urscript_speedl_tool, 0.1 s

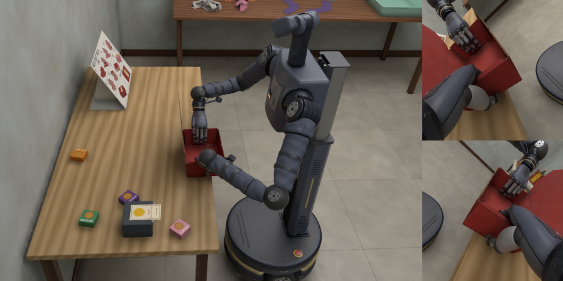R 9 1265 1591, 1 99 -15, 11 -15 -98, 20, tips 16 38 122, 21 72 125, 4 74 124, -12 77 122, -27 87 110. L 34 1273 1353, 0 100 3, 11 3 -99, 6, tips 16 -39 123, 21 -59 124, 4 -62 124, -13 -63 121, -27 -62 109. Base. Camera 2069, 3 62 78, 100 -4 0

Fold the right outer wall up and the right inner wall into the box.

speedl(in_tool([-0.004, -0.006, -0.002, -0.05, 0.04, -0.03]), a=5) # right
rq_move(244) # right
set_thumb([0.000, 0.000, 0.000]) # right
set_index([0.004, -0.015, 0.001]) # right
set_middle([0.000, 0.000, 0.000]) # right
set_ring([0.000, -0.017, -0.010]) # right
set_little([0.000, 0.000, 0.000]) # right
speedl(in_tool([0.000, 0.000, 0.000, 0.00, 0.00, 0.00]), a=5) # left
rq_move(255) # left
set_thumb([0.000, 0.000, 0.000]) # left
set_index([0.000, 0.000, 0.000]) # left
set_middle([0.000, 0.000, 0.000]) # left
set_ring([0.000, 0.000, 0.000]) # left
set_little([0.000, 0.000, 0.000]) # left
set_base([0.000, 0.000, 0.00])
